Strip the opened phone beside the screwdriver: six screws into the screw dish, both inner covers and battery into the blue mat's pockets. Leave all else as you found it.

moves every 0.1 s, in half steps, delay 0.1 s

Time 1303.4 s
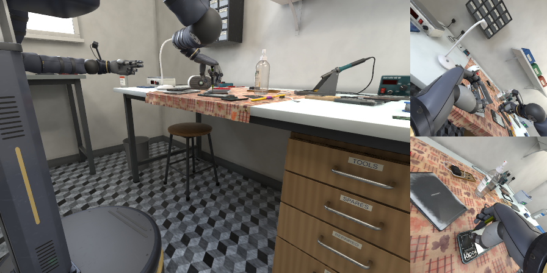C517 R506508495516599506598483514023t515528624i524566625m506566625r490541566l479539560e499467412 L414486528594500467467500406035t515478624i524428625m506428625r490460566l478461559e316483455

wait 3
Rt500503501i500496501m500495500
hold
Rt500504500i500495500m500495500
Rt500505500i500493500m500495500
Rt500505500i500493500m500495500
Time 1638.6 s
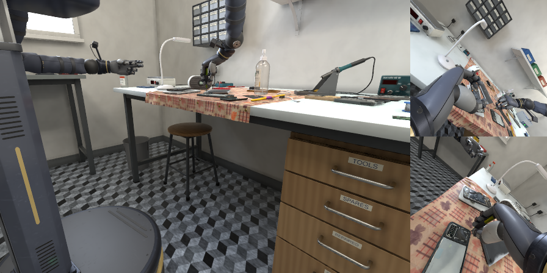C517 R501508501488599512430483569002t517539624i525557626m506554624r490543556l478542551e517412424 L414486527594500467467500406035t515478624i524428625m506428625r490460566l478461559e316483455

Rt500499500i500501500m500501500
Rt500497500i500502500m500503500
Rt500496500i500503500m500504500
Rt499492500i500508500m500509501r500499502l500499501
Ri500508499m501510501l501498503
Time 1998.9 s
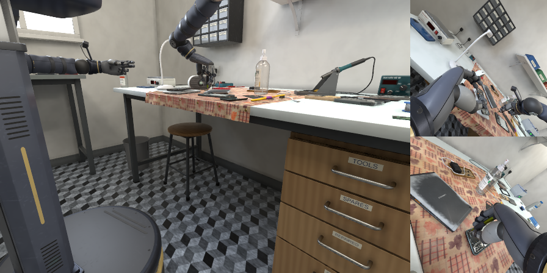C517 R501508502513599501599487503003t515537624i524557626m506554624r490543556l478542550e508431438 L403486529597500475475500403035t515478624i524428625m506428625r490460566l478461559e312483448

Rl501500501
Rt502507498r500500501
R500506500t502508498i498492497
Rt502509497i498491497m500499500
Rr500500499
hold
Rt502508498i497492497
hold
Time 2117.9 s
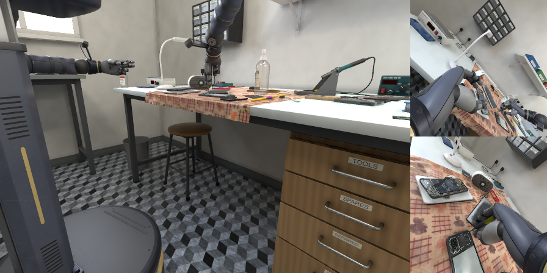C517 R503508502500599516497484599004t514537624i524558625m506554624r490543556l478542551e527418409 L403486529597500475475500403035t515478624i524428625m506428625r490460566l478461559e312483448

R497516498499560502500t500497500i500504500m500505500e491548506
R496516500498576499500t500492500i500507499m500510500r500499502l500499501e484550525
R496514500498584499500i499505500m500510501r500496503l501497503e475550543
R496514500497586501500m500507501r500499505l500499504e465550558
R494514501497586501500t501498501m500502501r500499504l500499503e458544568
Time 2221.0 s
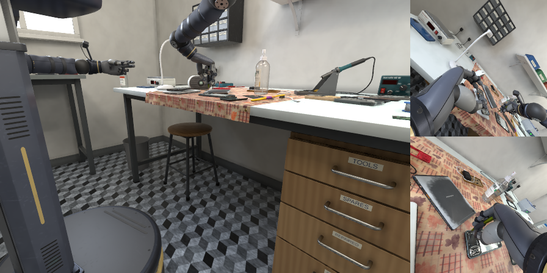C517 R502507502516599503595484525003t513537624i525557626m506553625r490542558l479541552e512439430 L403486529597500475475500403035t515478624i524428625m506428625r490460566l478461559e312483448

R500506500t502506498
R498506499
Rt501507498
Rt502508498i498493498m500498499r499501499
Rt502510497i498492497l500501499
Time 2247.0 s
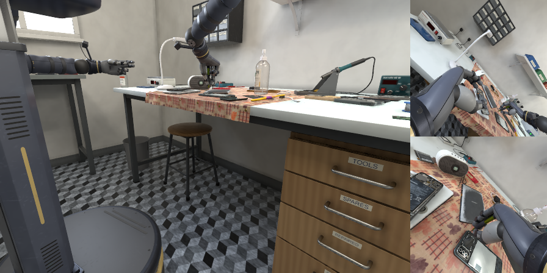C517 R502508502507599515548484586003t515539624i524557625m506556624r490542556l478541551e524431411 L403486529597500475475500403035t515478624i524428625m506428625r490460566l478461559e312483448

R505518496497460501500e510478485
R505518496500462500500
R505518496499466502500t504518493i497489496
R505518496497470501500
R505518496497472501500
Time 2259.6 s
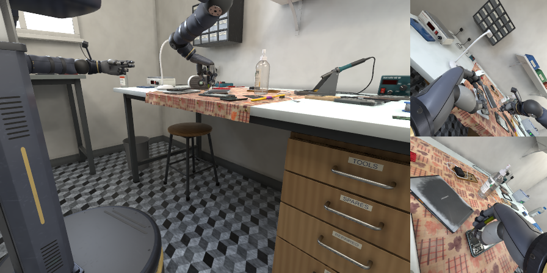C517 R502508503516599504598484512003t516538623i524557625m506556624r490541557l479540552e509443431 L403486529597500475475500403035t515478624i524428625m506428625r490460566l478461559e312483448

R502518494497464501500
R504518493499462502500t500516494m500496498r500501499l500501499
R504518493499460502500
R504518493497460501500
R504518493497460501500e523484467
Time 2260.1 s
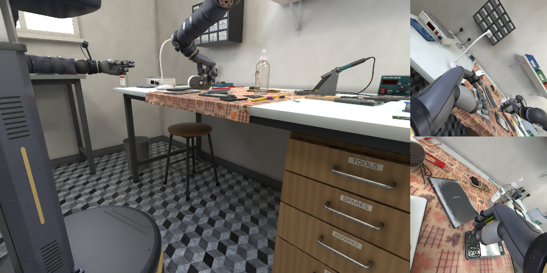C517 R502508503514599509588483544002t517538623i524557625m506554624r490542556l478541551e516440423 L403486529597500475475500403035t515478624i524428625m506428625r490460566l478461559e312483448

R506518494497460501500
R506518494497460501500t498516494i498489496m500496498
R506518494497460501500
R506518494497460501500
R506518494497460501500
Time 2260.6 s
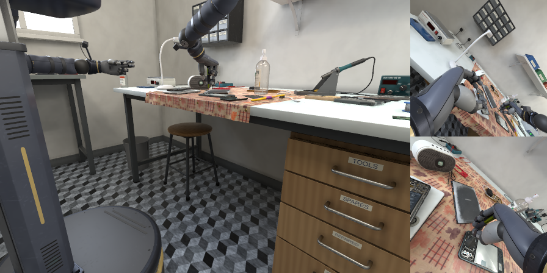C517 R502508502510599513566483573002t517538623i525556625m506554624r490543556l478541551e522435414 L403486529597500475475500403035t515478624i524428625m506428625r490460566l478461559e312483448

R506518494497460501500e515482474
R506518494497460501500e512482477
R506518494497460501500e510484480
R505518496498462499500e509484482
R507516497498464499500t497515494i497491497e506484490
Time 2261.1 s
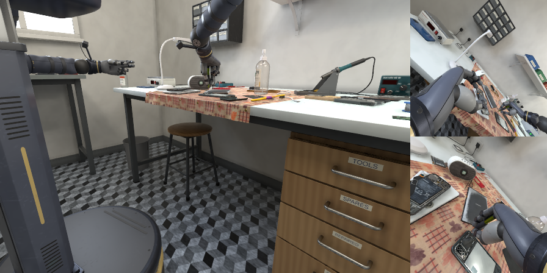C517 R502508502505599516534484593001t517539623i525555625m506555624r490543556l478541551e526429407 L403486529597500475475500403035t515478624i524428625m506428625r490460566l478461559e312483448

R507518497497466501500e505482496
R507518497499470502500e504482498
R507518497498476499500
R507518497498480499500
R507518497497484501500
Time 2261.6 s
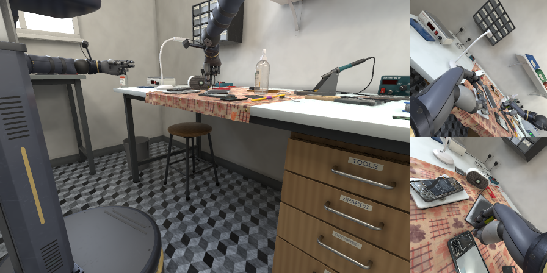C517 R503508502500599517506483598002t516538623i525555625m506555624r490543556l478541551e527423407 L403486529597500475475500403035t515478624i524428625m506428625r490460566l478461559e312483448

R506518499497486501500
R504518498
hold
hold
hold
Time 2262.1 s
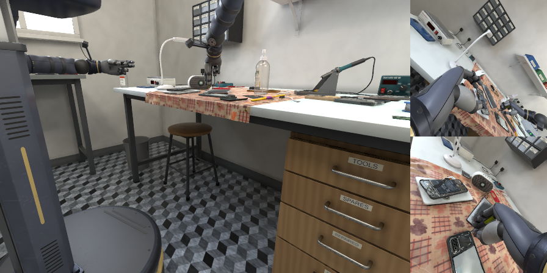C517 R503508502498599516496484599002t516538623i525555625m506555624r490543556l478541551e527420408 L403486529597500475475500403035t515478624i524428625m506428625r490460566l478461559e312483448

R504514498t498512496i498493497m500496499
R503512499498504499500t499504499i499498499m500499500
R503514499498520499500t500499500i500501500m500501500
R501514498498540499500t500498500i500502500m500502500
R499514497498560499500t500497500i500503500m500504500e492556495
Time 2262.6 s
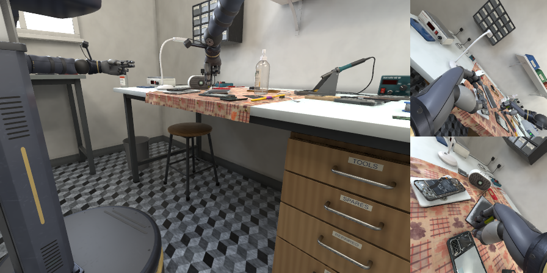C517 R503508502500599516506484598005t516536624i525557625m505555624r490543556l478541551e527422407 L403486529597500475475500403035t515478624i524428625m506428625r490460566l478461559e312483448

R498514499498576499500t500496500i500504500m500505500e483554520
R497512501500584500500t500493500i500509499m500509500r500500503l500500503e474552540
R496512500500586500500i499508500m501507501r500499504l500499503e466548557
R496514500497586501500i499505500r500498507l501498506e457542570
R497512501497586501500t499498501l500499504e450540575
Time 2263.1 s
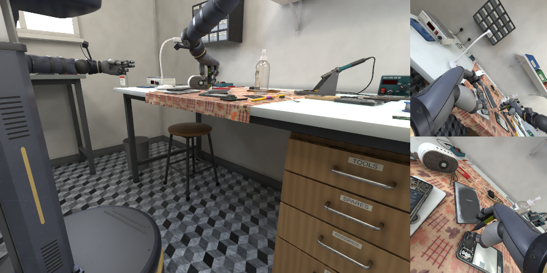C517 R503508502510599513571484569021t516529624i524566625m506565625r490542559l478541554e522435413 L403486529597500475475500403035t515478624i524428625m506428625r490460566l478461559e312483448

R496512502498586499500i500499500r500501503e442540575
R496512502498582499500i500499500r500500502l500500502e438540570
R496512502497568501500r500500502e444532557
R497512501497552501500e457522541
R498512499497528501500l501500501
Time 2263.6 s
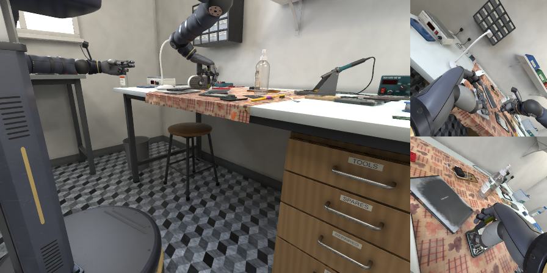C517 R502508503516599503599484505023t515528625i524566625m506566625r490541565l478540558e509444431 L403486529597500475475500403035t515478624i524428625m506428625r490460566l478461559e312483448

Rr500499501
hold
Rl500499501
hold
hold
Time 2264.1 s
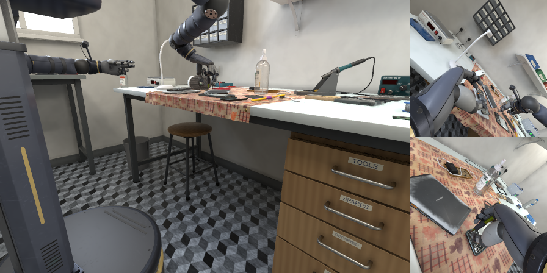C517 R502508503516599501599484497023t515528625i524566625m506566625r490540566l479539559e506445434 L403486529597500475475500403035t515478624i524428625m506428625r490460566l478461559e312483448

hold
hold
hold
hold
hold
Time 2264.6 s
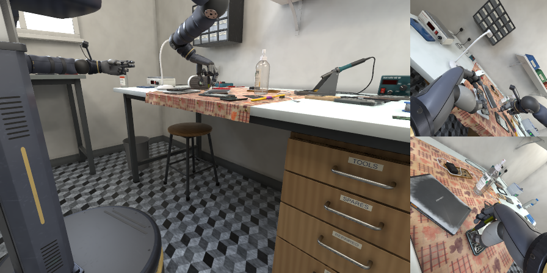C517 R502508503516599501599484497023t515528625i524566625m506566625r490540566l479539560e506445434 L403486529597500475475500403035t515478624i524428625m506428625r490460566l478461559e312483448

hold
hold
hold
hold
hold
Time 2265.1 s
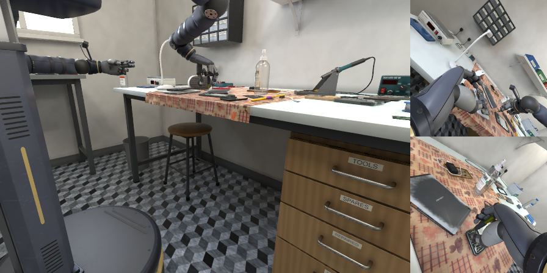C517 R502508503516599501599484497023t515528625i524566625m506566625r490540566l479539560e506445434 L403486529597500475475500403035t515478624i524428625m506428625r490460566l478461559e312483448

hold
hold
hold
Rt500502499
Rt500506499i500496500m500495500
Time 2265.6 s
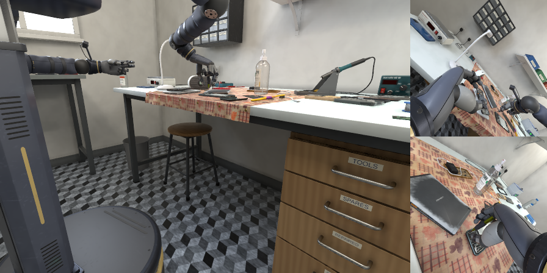C517 R502508503516599501599484497023t515528625i524566625m506566625r490540566l479539560e506445434 L403486529597500475475500403035t515478624i524428625m506428625r490460566l478461559e312483448

Rt500506500
Rt500504500i500495500m500495500
Rt500503500i500495500m500495500
Rt500504500i500495500m500495500
Ri500495500m500496500
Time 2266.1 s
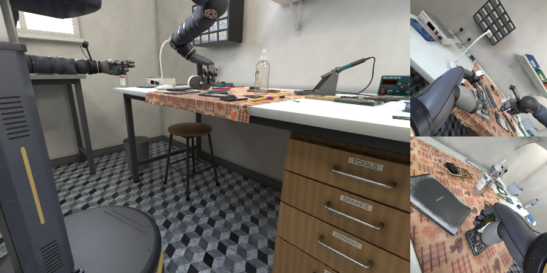C517 R502508503516599501599484497010t515534624i524559625m506559625r490540566l479539560e506445434 L403486529597500475475500403035t515478624i524428625m506428625r490460566l478461559e312483448

Rt500501500i499499500m500499500
Rt501505497i499497498m500498498r500501499l500501499
Rt501512495i498494497m499495497r500500497l501500497
Rt501515495i498492497m499493497
R501512498499498502500t501513495r500500497l501501497
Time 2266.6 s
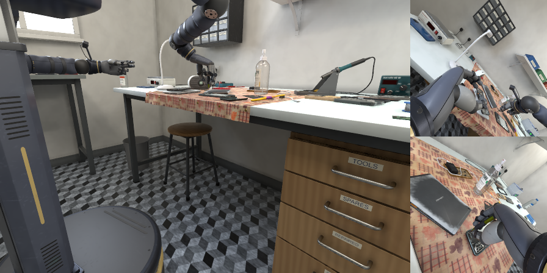C517 R502508503516599501599484497005t516537623i524558625m506556624r490540564l479539558e506445434 L403486529597500475475500403035t515478624i524428625m506428625r490460566l478461559e312483448

R502512497499492502500t501513495i499492497r500500497l501501497
R502512497500486500500t501514495i499491497r500500497
R502512497498482499500r500500497l500500498
R502512497497478501500r500500497l500500498
R502512497499474502500
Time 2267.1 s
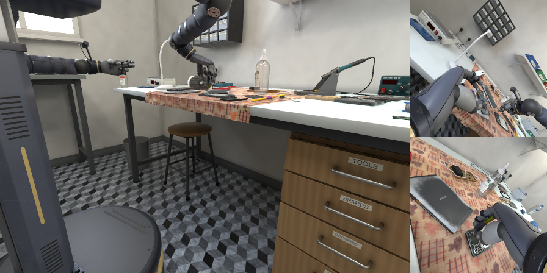C517 R502508503516599502598484509003t516538623i524557625m506554624r490540560l479540554e508444432 L403486529597500475475500403035t515478624i524428625m506428625r490460566l478461559e312483448

R503512495499470502500t500514495r500501498l500501498
R503512495499470502500
R502512497500470500500e520490477
R502512497498470499500r499501499l500501499e520486477
R503512495497470501500e520488477
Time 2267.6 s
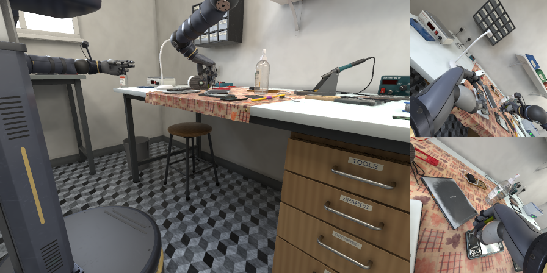C517 R502508503515599507592484535003t515538623i524557625m506554624r490541558l479541552e513441426 L403486529597500475475500403035t515478624i524428625m506428625r490460566l478461559e312483448

R503512495499470502500e519490474
R503512495500472500500r500501499
R502512497498476499500
R502512497497480501500
R502512497499486502500
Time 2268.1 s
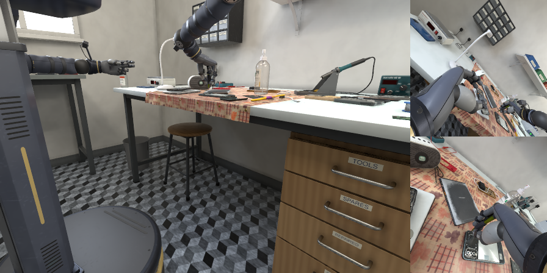C517 R502508502513599510581484556003t515538623i524557625m506554624r490542556l478542551e518438420 L403486529597500475475500403035t515478624i524428625m506428625r490460566l478461559e312483448

R502510497499490502500
hold
R503508499
R501506498
R501504498
Rt500514495i498490497r500501499
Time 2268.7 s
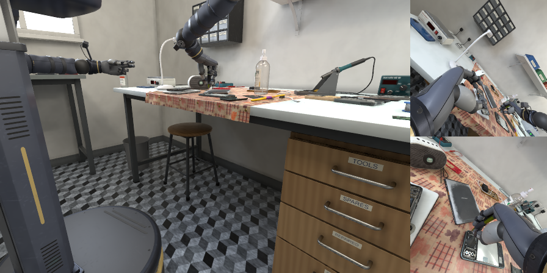C517 R502508502512599511577484561002t515538623i524557625m506554624r490542556l478542551e520437418 L403486529597500475475500403035t515478624i524428625m506428625r490460566l478461559e312483448

hold
hold
hold
hold
hold
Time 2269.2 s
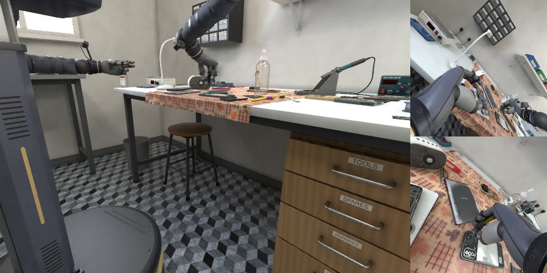C517 R502508502511599511577484561002t514538623i525556625m506554624r490543556l478542551e520437418 L403486529597500475475500403035t515478624i524428625m506428625r490460566l478461559e312483448

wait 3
R501504498
R501502498
Rt501515495i497490496
hold
hold
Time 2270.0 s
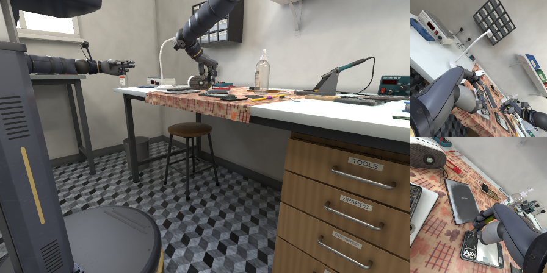C517 R502508502511599511577484561002t514538623i525556625m506554624r490543556l478542551e520437418 L403486529597500475475500403035t515478624i524428625m506428625r490460566l478461559e312483448

hold
Rt501513495m501496499
Ri497491496
Rt501512496
R500502500t501511496i498491497m500497499
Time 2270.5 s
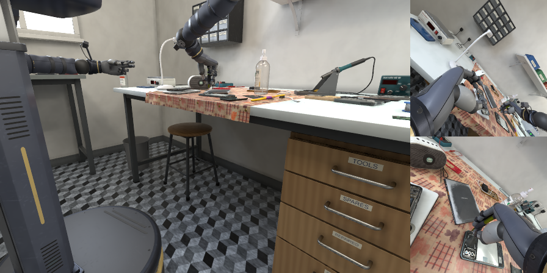C517 R502508502511599511577484561003t514538624i524557625m506555625r490543556l478542551e520437418 L403486529597500475475500403035t515478624i524428625m506428625r490460566l478461559e312483448

Ri498491497
Rt500510497
hold
Rt500509497i498492497m500498499
Rt500508497i498493497
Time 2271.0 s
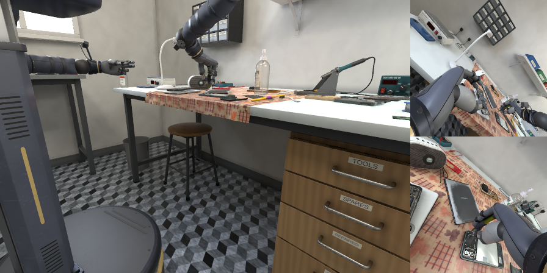C517 R502508502511599511577484561003t514538624i524557626m506555625r490543556l478542551e520437418 L403486529597500475475500403035t515478624i524428625m506428625r490460566l478461559e312483448

R500500500t500507497m500499499
Rt501507498
Rt501510497i498492497m500497499
Rt502514495i497490496m500495498
Rt501510497i498492497m500497499
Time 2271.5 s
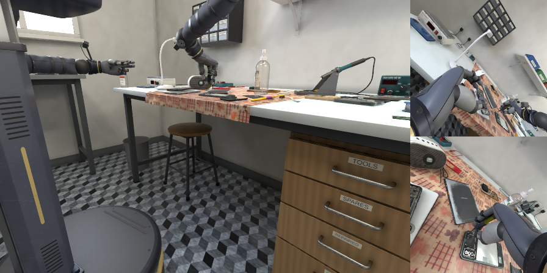C517 R502508502511599510577485561003t514538624i524557625m506555625r490543556l478542551e520437418 L403486529597500475475500403035t515478624i524428625m506428625r490460566l478461559e312483448

hold
Rt501509497m500498499
hold
hold
Rt501508497
hold
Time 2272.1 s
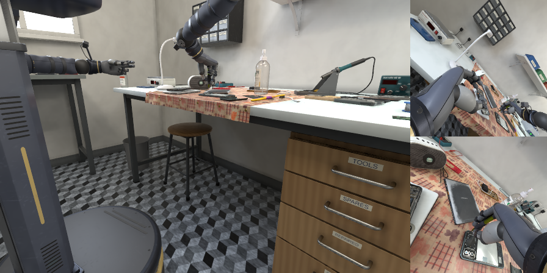C517 R502508502511599510577485561003t514538624i525557625m506555625r490543556l478542551e520437418 L403486529597500475475500403035t515478624i524428625m506428625r490460566l478461559e312483448

hold
R500496500t501510497
R500494500
Rm500497499
Rt502510497
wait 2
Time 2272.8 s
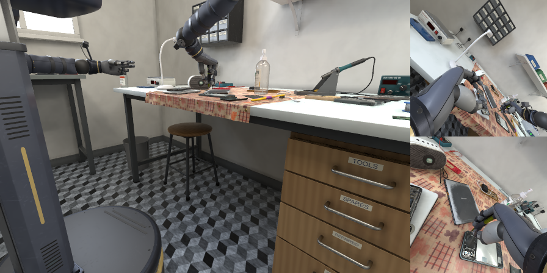C517 R502507502511599510577485561003t514538624i525557625m506555625r490543556l478542551e520437418 L403486529597500475475500403035t515478624i524428625m506428625r490460566l478461559e312483448

hold
R499500502500512500500t501508497m500498499
R501500503500524500500
R500500504500528500500
R498502503499530497500t501509497e481508530
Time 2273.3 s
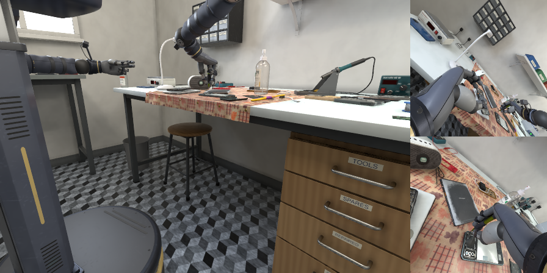C517 R502507503512599509583485554003t515537624i525557625m506555625r490543556l478542551e518438420 L403486529597500475475500403035t515478624i524428625m506428625r490460566l478461559e312483448

R499500502499530497500t501510497
R501500503500528500500t502511497
R501500503500528500500
R498500503500526500500m500497499
R499500502500516500500t501509497
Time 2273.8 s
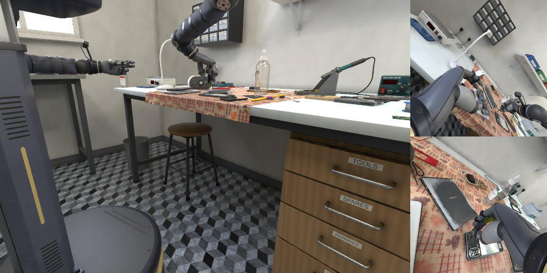C517 R502507503515599506594484529003t515538624i525557625m506555625r490543556l478542551e513441427 L403486529597500475475500403035t515478624i524428625m506428625r490460566l478461559e312483448

hold
Rt501507497i498493497m500498499
Rt501507498i498494498m500499499
Rt501506498
Rt501509497i498493497m500498499
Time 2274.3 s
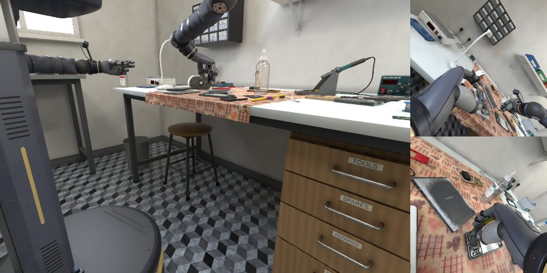C517 R502507503515599504596484522003t515537624i525557625m506555625r490543556l478542551e511442429 L403486529597500475475500403035t515478624i524428625m506428625r490460566l478461559e312483448

Rt502510497i498492497
Rm500497499
hold
hold
hold
